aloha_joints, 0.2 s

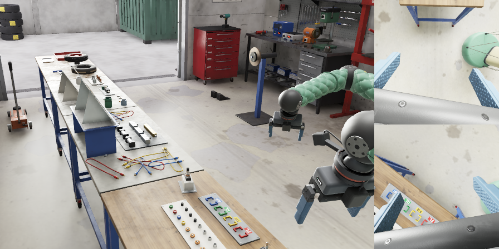R joints 95 68 -94 123 79 -112 151, 619 -427 1224, -6 -43 -90, -99 13 0, 110. L joints 123 76 -102 114 115 -88 -28, 642 413 1424, 12 -30 -95, -93 -36 0, 110. Torso joints 850. Base. Camera 841 1069 1866, 12 -92 -38, -99 -14 2
[2.143, 1.318, -1.773, 1.995, 1.999, -1.538, -0.483, 1.00, 1.662, 1.180, -1.643, 2.152, 1.387, -1.957, 2.628, 1.00, 0.850, 0.000, 0.000, 0.000]

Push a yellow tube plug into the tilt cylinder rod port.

[2.143, 1.318, -1.774, 1.995, 1.999, -1.539, -0.483, 1.00, 1.662, 1.180, -1.643, 2.152, 1.387, -1.956, 2.628, 1.00, 0.850, 0.002, -0.057, 0.069]
